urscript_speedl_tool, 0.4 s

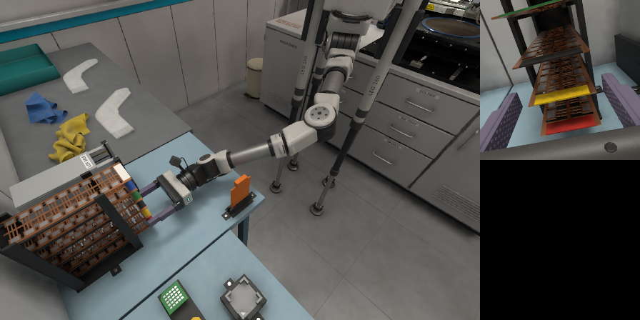R -258 570 327, -74 3 -67, -67 1 74, 88. Base. Camera 1519, 1 74 67, 100 -1 0

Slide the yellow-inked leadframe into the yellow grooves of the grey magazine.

speedl(in_tool([0.001, 0.001, 0.019, 0.00, 0.00, 0.00]), a=5)
rq_move(51)
set_base([0.000, 0.000, 0.000])
